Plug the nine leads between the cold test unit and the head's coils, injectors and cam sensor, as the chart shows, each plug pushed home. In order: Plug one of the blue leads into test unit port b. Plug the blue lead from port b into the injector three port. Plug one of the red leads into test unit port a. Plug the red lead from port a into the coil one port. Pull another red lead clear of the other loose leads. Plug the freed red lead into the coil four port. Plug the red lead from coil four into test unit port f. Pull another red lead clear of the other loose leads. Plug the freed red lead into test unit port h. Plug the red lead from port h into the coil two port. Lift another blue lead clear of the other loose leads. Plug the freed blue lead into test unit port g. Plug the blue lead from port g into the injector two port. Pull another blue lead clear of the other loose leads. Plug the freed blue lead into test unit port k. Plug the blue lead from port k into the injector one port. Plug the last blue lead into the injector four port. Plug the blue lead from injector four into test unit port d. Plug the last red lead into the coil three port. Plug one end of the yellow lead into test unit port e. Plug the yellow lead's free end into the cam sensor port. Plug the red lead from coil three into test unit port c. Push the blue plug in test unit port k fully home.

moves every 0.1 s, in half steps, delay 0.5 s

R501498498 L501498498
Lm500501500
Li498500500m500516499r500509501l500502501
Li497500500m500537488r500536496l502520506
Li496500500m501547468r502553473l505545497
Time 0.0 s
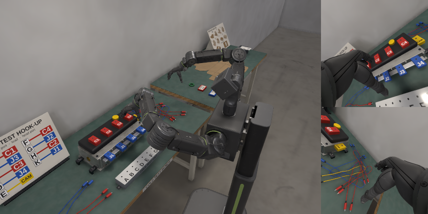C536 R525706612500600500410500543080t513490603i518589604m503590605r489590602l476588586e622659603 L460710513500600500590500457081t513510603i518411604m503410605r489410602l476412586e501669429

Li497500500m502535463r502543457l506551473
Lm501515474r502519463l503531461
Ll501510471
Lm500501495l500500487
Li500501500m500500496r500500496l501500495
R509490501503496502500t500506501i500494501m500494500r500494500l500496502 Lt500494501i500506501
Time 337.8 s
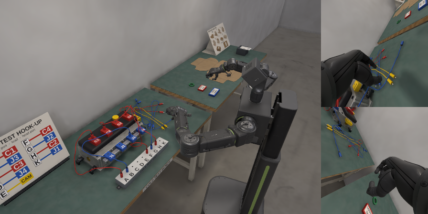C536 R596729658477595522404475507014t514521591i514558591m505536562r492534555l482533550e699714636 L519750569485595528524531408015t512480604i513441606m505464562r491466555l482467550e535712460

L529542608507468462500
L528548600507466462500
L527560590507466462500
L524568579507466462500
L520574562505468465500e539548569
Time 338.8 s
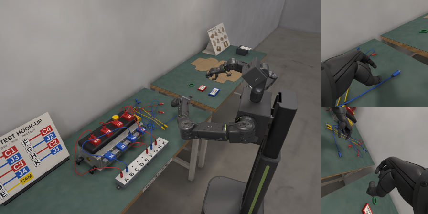C536 R596729658477595522404475507014t514521591i514558591m505536562r492534555l482533550e699714636 L534766617525589539575508434015t512480604i513441606m505464562r491466555l482467550e541730510

hold
hold
L506510506504500498500
L510520514508500495500
L516534519512500491500
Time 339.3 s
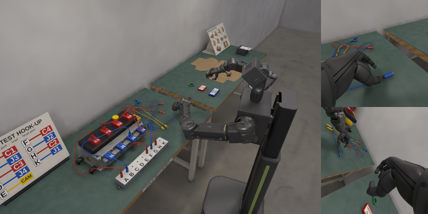C536 R596729658477595522404475507014t514521591i514558591m505536562r492534555l482533550e699714636 L536774622530585543582500443015t512480604i513441606m505464562r491466555l482467550e544734513

L520540522515502491500
L517540518
L511536512508500495500
L509532508
L507530507
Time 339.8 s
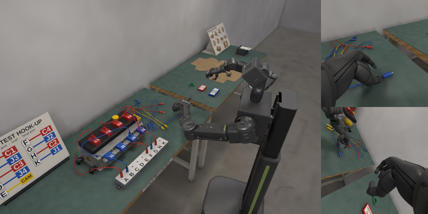C536 R596729658477595522404475507014t514521591i514558591m505536562r492534555l482533550e699714636 L537776624532583545582500443015t512480604i513441606m505464562r491466555l482467550e545736514

L507520504502500501500
hold
L503506499t500500501
Lt500499501i500504500
Lt500497501i500506500
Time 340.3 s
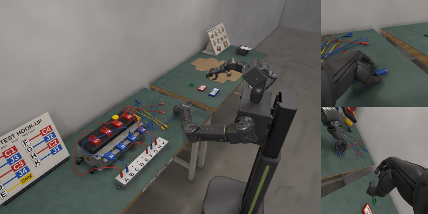C536 R596729658477595522404475507014t514521591i514558591m505536562r492534555l482533550e699714636 L540785627536579550582499442015t512480604i513441606m505464562r491466555l482467550e549742517

Lt499495500i500507500
Lt499494499i500508499
Lt499494499i501509499
Lt499495500i500508499
Li500507500
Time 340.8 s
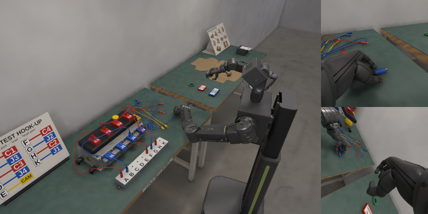C536 R596729658477595522404475507014t514521591i514558591m505536562r492534555l482533550e699714636 L540785628535579551582501442013t514479605i513443606m505464562r491466555l482467550e550743517

Lt500494498i501509497
Lt501486494i503516492m500500498r500500497l501500498
Lt501479491i504522488m500500497
Li503520490
Lt500479492i503521491m500500497r500500498l501500498
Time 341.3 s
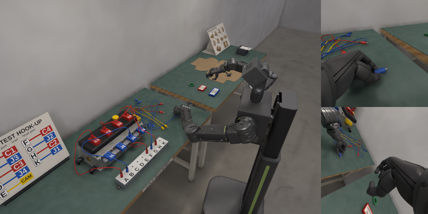C536 R596729658477595522404475507014t514521591i514558591m505536562r492534555l482533550e699714636 L540785628535579551582501442004t514473605i513450607m505464562r491466555l482467550e550743517

Lr500500498
Lm500500497r500500498l500500498
hold
Lm500500497r500500498l500500498
L502502497
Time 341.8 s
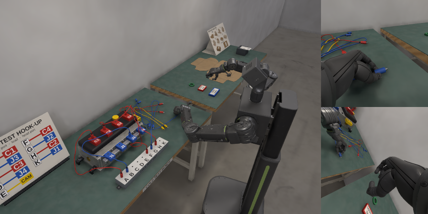C536 R596729658477595522404475507014t514521591i514558591m505536562r492534555l482533550e699714636 L540785628535579551582500442002t514473604i514452605m505464559r491466552l483467548e550743517

L502492497
L502478497m500499498r500499498l500499499
L501456498e487474499
L501440498t502485495i503515494l500499499e479458499
L500440496t501490497i502509496r500499499l500499499e477450500
L500450496e481458500
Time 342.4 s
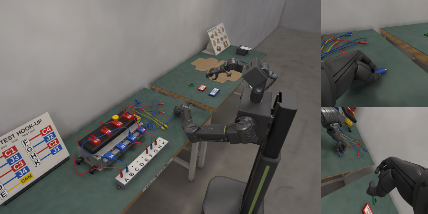C536 R596729658477595522404475507014t514521591i514558591m505536562r492534555l482533550e699714636 L540785628535579551582501442003t514473604i513452605m505464554r492466549l482467545e550743517

L502466497r500499499
L501482498
hold
hold
hold
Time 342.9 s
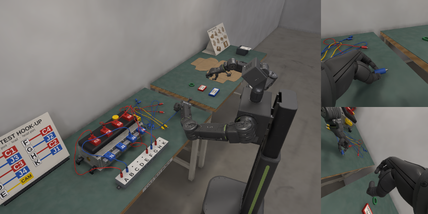C536 R596729658477595522404475507014t514521591i514558591m505536562r492534555l482533550e699714636 L540777628535579551582500442004t513473604i514451606m505462553r492465547l482465543e547738517

L500474496500502504500
L500448493499502509500
L494418487498502515500
L486400477495502520500t502490497i501510497e475436484
L474388463494504525500
L464384452492506528500t502488497i501512496
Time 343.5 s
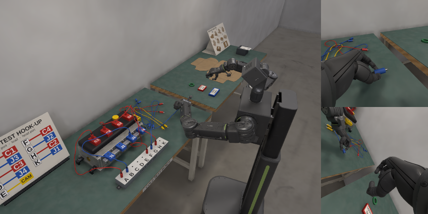C536 R596729658477595522404475507014t514521591i514558591m505536562r492534555l482533550e699714636 L540774628535579550582500442004t513473604i514451605m505462553r492464547l482465543e545734516

L452388437493506531500t502486495i502515494
L444396427490506531500t502484494i503517493
L436406418490506531500t502482493i503519492e472430431
L430416412488506530500t502480493i504521491
L426426407487504532500t503480492i502522489
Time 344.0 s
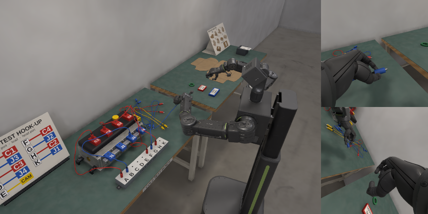C536 R596729658477595522404475507014t514521591i514558591m505536562r492534555l482533550e699714636 L537759625528583548580508441004t513473604i514451606m505463553r492464547l482465543e541725514

L424436403485504531500
L421444399485504531500i503521490
L420452398484504530500e494462423
L420458398485504528500t501482493i503517493e497466425
L416464396482504529500t500484494i502515494e500470427
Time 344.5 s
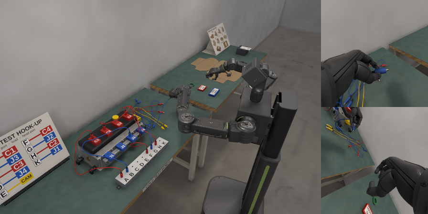C536 R596729658477595522404475507014t514521591i514558591m505536562r492534555l482533550e699714636 L525738611510590542575521437002t513472604i518452606m505463553r492464547l482465543e535711502

L416470396482502529500t500491497i501509497e504478425
L416474393482502529500e506482430
L416480393480502528500t500489497i502511496e508486434
L416484393480502528500t500490497i501510496e509488440
L415490395479502527500e511496441
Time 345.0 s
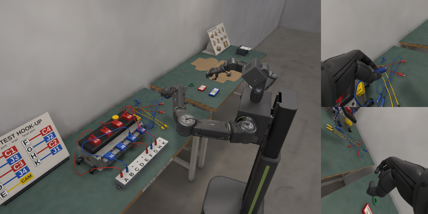C536 R596729658477595522404475507014t514521591i514558591m505536562r492534555l482533550e699714636 L506727589489594532567531432003t515472604i514452605m505463553r492464547l482465543e533702482

L415494395479502527500i502509497e511494448
L415500395477502526500t500488496i502512496
L414504392477502526500t500486495i502514495
L414508392475500525500t501484494i503517493
L416514393474500524500t501482493i504519492
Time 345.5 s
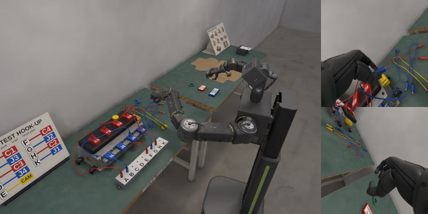C536 R596729658477595522404475507014t514521591i514558591m505536562r492534555l482533550e699714636 L487722568471593520558534426004t515473604i513451605m505463553r492464547l482465543e534699468

L415522395472500525500t501480492i504521490
L415528398471500524500t501480492i504522490e507508478
L417536399470500526500e504512482
L419544400468500525500e503512488
L421556404465500526500
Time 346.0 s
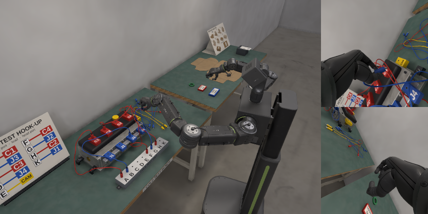C536 R596729658477595522404475507014t514521591i514558591m505536562r492534555l482533550e699715636 L469723546454589506551532420003t515472604i514451606m505463553r492464547l482465543e536700459

L427566410464498524500
L439578424462498523500
L451584439464498520500
L469582459468500518500
L482570477475500513500
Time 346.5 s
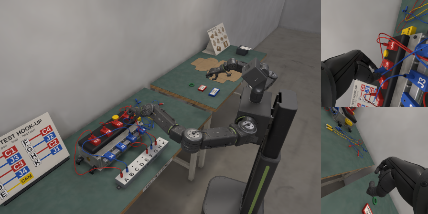C536 R596729658477595522404475507014t514521591i514558591m505536562r492534555l482533550e699714636 L452729528441580491546524415003t515472604i513452605m505463553r492464547l482465543e537701455

L495548490485500509500
Lt500486495i503515494
Lt499491498i502510497
hold
Lt500491497
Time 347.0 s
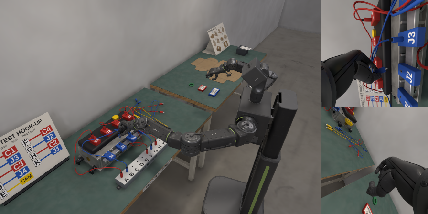C536 R596729658477595522404475507014t514521591i514558591m505536562r492534555l482533550e699714636 L439744512430565472544509411003t514472604i513452605m505463553r492464547l482465543e536708456

Li501510496
hold
hold
hold
Lt502489497i501509497
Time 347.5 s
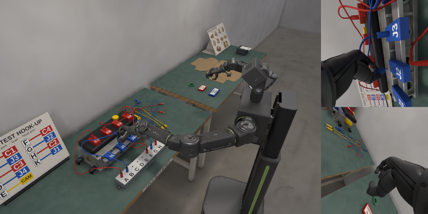C536 R596729658477595522404475507014t514521591i514558591m505536562r492534555l482533550e699714636 L438750511427560468544505410004t513473604i514451606m505463553r492464547l482465543e536711457

hold
hold
hold
L503504499498500503500
L506508499496500510500
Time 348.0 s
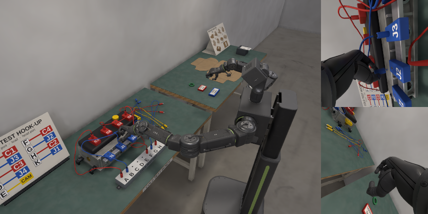C536 R596729658477595522404475507014t514521591i514558591m505536562r492534555l482533550e699714636 L438750511427561468544505410004t512474604i514452605m505463553r492464547l482465543e536711457

L507512500496500514500
L507512500496500514500
L506512499
L503510499
L501510498
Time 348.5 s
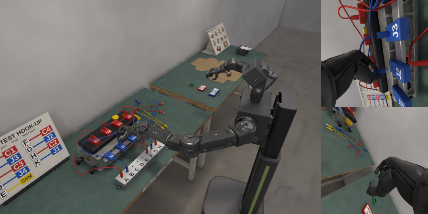C536 R596729658477595522404475507014t514521591i514558591m505536562r492534555l482533550e699714636 L438750511427560468544505410004t513473604i513451605m505463553r492464547l482465543e536711457

L501508498
L501508498
L502508497502500501500
L502508497t503490497
L502508497502500501500t504489496i502511496
